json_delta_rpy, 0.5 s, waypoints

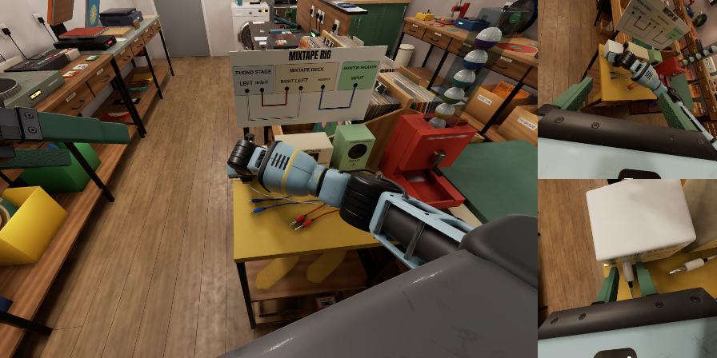R 689 -156 867, 54 -14 -83, -24 -97 1, 30. L 408 97 1249, 53 -63 -56, -48 -77 42, 110. Base. Camera 139 -29 1403, 67 -25 -70, -35 -94 0

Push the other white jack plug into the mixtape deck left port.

{"right": {"position": {"x": -3.3, "y": 0.3, "z": 11.5}, "rotation": {"roll": -0.1, "pitch": 0.0, "yaw": 0.0}}, "left": {"position": {"x": -0.1, "y": -0.1, "z": 0.2}}}
